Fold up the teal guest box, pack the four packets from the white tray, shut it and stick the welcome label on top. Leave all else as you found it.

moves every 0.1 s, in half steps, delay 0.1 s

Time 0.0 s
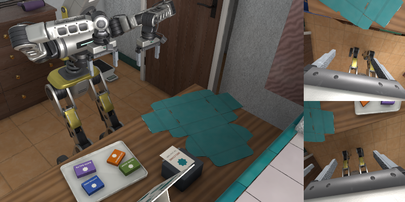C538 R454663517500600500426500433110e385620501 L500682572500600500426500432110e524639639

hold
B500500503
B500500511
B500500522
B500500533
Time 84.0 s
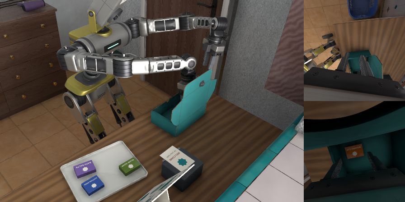C538 R550709526513598488432500427076e475651509 L574680562483598486552496415033e552651630

R452478463500510500500 L506440437481458530500e492484450
R432490441500512500500e442474427 L504450420478466533503
R414498425500516500500e426474418 L501468404474476532500
R405498418502518501497 L499484398475486528500
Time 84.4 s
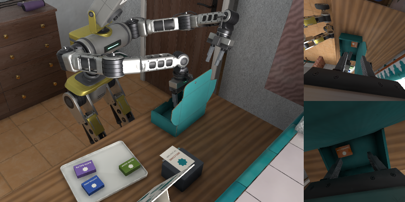C538 R536705514513598487426500433076e463645495 L575669545467587465573500431040e550648616

R401500417501518502500 L499496416479494521500
R402500415499518502500 L498500443486498513500
R401498417499520502500 L500502473492500506500
R402498415499522502500
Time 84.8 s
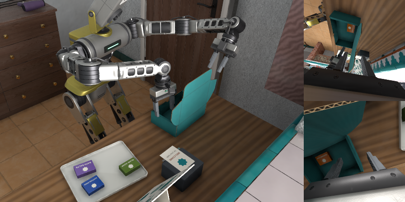C538 R515705496510598485417501444073e442644480 L574668532458578454574501433040e544648601

R408502409500532500500
R418504403502546501497e414504473
R432508397501568502500
R447512395499586502500
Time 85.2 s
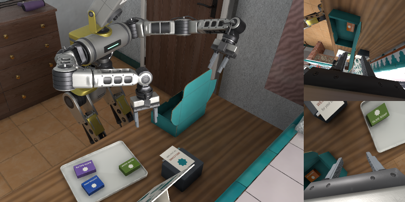C538 R497706476505599484403501477070e423645473 L574668532458578454574501433040e544648601

R460518395499594502500
R466522394500598500500
R468528397500600500500
R467528405499594502500e515514500
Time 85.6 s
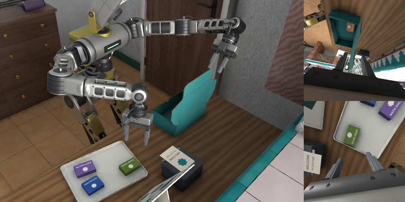C538 R488711453492599486412500548070e422649472 L574668532458578454574501433040e544648601

R477522429498570501500e514508502
R488514455498544499500
R495506480498520499500
R500502494498506499500
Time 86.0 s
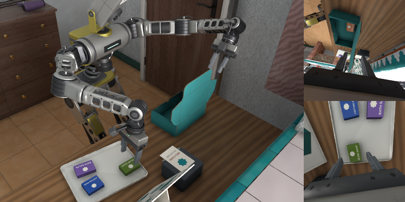C538 R485714442487599489436500577070e425651472 L574668532458579454574501433040e544648601

R500500500
hold
R500502500
R502516501
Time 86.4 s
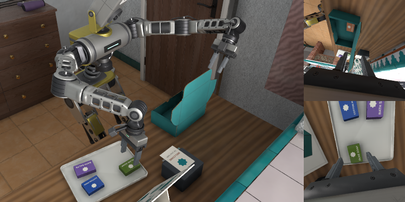C538 R485714442487598489436501577070e424651472 L574668532458578454574501433040e544648601

R499532502
R499550502502502501500
R500558500
R502550501
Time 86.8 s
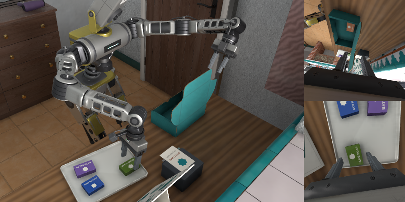C538 R485724442487599490437500578070e426655472 L574668532458578454574501433040e544648601

R502534501
R500518500
hold
hold
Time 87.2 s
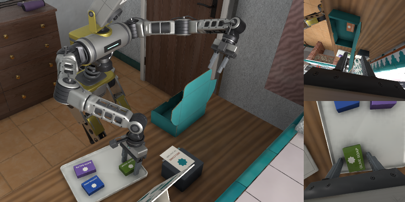C538 R485729442487599489437500578070e426657471 L574668532458578454574501433040e544648601

R499498502500500500473
hold
R500500500
hold
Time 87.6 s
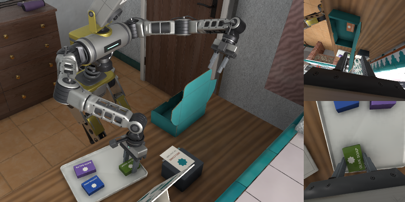C538 R485729442487599490437500578047e426657471 L574668532458578454574501433040e544648601

R500496500
R500472500
R500446500
R500436500
R500444500
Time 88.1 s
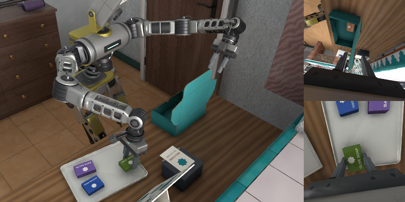C538 R485719442487599489437500578047e425653472 L574668532458578454574501433040e544648601

R500466500
hold
hold
hold
R506492521500498500500
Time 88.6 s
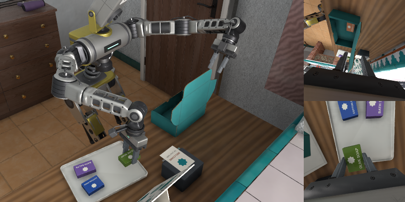C538 R485715442487599490437500578047e425652472 L574668532458578454574501433040e544648601

R516482546500496500500
R524470576498492499500e505474506
R528466598500490500500e510468509
R531468607500490500500
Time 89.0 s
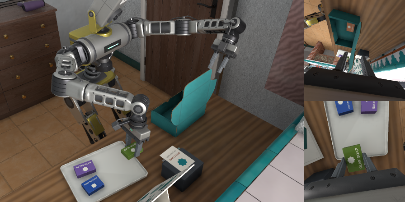C538 R489711454487598488434501575047e425647473 L574668532458579454574501433040e544648601

R535474610502490501500
R537482609502490501500
R542488608500490500500
R553494605500494500500
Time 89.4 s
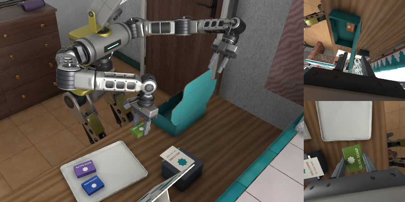C538 R496706478488598487428500570047e433643476 L574668532458578454574501433040e544648601

R563496599500496500500e577488537
R571498593e582490547
R576498589e584496554
R577500587e585504560
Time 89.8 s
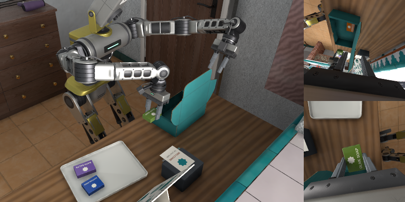C538 R510705499488598487426500568047e451642486 L574668532458578454574501433040e544648601

R575502580e578508562
R559508563e560512553
R542516543e541514539
R524536526e525520522
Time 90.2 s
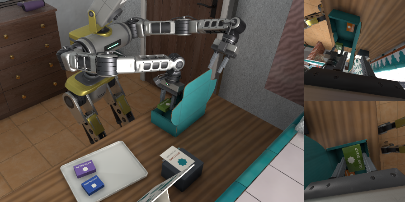C538 R525706515488598487427500568047e465644498 L574669532458578454574501433040e544648601

R513558512
R505578504
R500588500
R500574500
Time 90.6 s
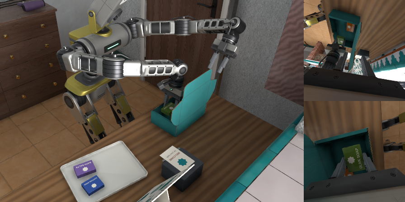C538 R527720517488598487427500568047e468652499 L574668532458578454574501433040e544648601

R500550500500498500510
R500524500500498500508
hold
hold
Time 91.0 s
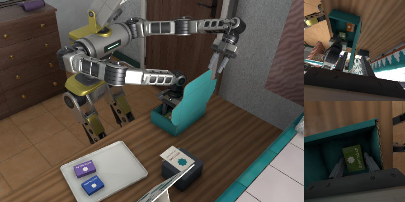C538 R527729517488598487426500567055e469656499 L574668532458578454574501433040e544648601

hold
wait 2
R500474500 L491502489
R500446500 L478506475
R500418500 L464510460
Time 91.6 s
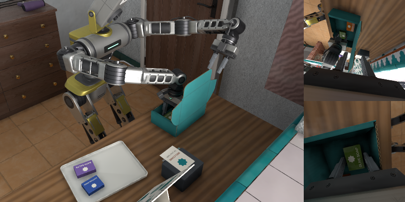C538 R528723517488598487426500567055e468653499 L572669530458579454574501433040e545649601

R499406498 L458512452
R492420491500492500500 L462510458
R485448481500478500503 L475506470500500500460
R471474464500456500500 L487502486
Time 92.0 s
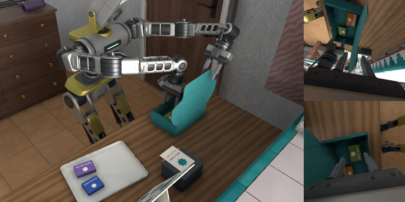C538 R526707515490598486421501561058e465645497 L564671521458579455574501433029e544651599

R457490448500436500507 L497502495
R447496432500420500500e424486438
R440498426499410502511e413496435 L500502500499500498500
R440498428499412502500e409504440 L499504502489500488500
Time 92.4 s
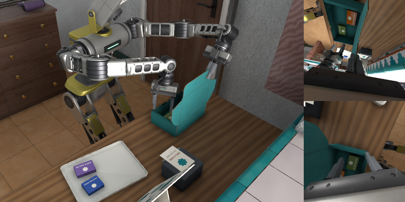C538 R515705502499598482400501509076e449642484 L564671520459579454574500433002e545651600

R444500434501418502500e411510449 L497508503481500480500
R442498433499424502510e407512456 L496514507473500471500
R433500429500430500500e397516462 L496518507467500463500
R424502424500442500508 L494520507464500458500
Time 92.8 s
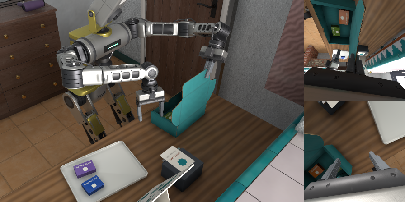C538 R501705487509598485412501453086e428645474 L562672522475575439571472436002e551657617

R419506420499458502500 L494522507461500455500
R413508419499476502503 L496524507459500455500
R408508421499496502500 L496526507459500455500
R406510423499508502500 L496526507461500455500
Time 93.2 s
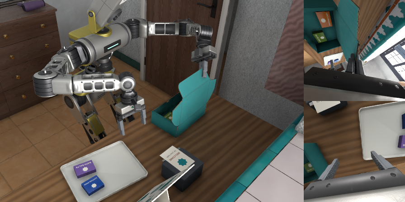C538 R482706470512598486423501437097e404651471 L561673523500557418554431452002e553665636

R405514425499512502500 L496526505461502455500
R407516425499514502500e414522517 L499528504463502456500
R407518425500514500500 L499528504463500456500
R408520423500514500500 L499528504462500458500
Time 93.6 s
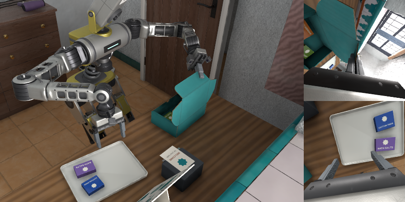C538 R461709454511598486417501444097e384657475 L560675524514525404524405479002e551675648

R407522425499514502500 L498526501466500461500
R418520432499512502500 L500524500472500469500
R436516448499510502500 L500520500483502480500
R459510467 L502518499493500490500e486536498
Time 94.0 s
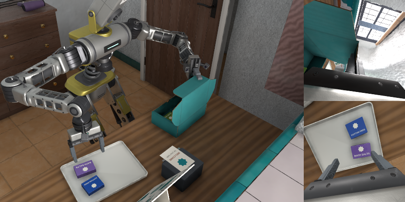C538 R443714440509598485412500452097e373663479 L559678525517498402499400502002e546692650

R484504485500502500500 L504516499499500498500e492520498
L505514497
L505514497
hold
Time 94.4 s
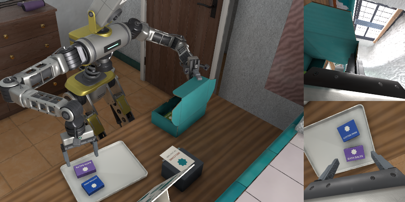C538 R441714438509598485412501453097e372663480 L559678525517496402497400504002e545694650

hold
hold
hold
R502502499
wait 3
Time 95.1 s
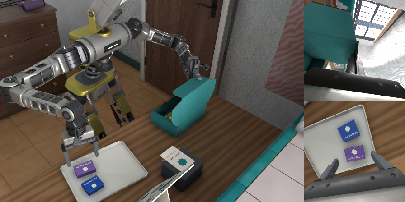C538 R441714438509598485412500453097e373663480 L559678525517496402497400504002e545694650

R500514500494500498500 L505510497509500511500
R499532502491500495500 L505506497519500520500e515464498
R499548504489500495500 L505500497532500534500
R499554502489502495500 L507494496541498545500
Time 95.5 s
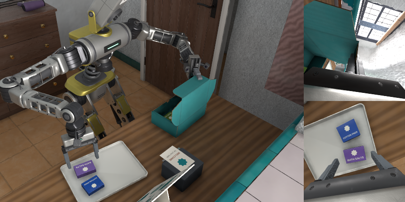C538 R441720438511597479412500453097e370665481 L559677525516510402510401491002e548686649

R500550500493502496500 L509492496546498551500
R500538500497500497500 L509490496546500551500
R502522501 L505492497536500540500
R502508501500500500474 L502496499522500525524
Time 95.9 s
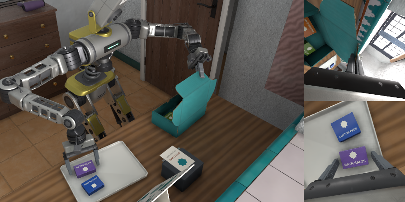C538 R441729438513596476412500453097e369666482 L560674524506545411542418462002e552671642

L502500501509500511500
hold
hold
R500498500
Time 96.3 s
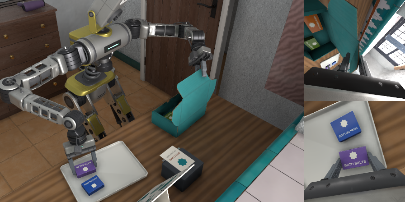C538 R441729438513596476412500453074e369666482 L560674524504549413546422458026e553670640

R500476500500500500497 L500498500
R500450500
R500438500
R500440500
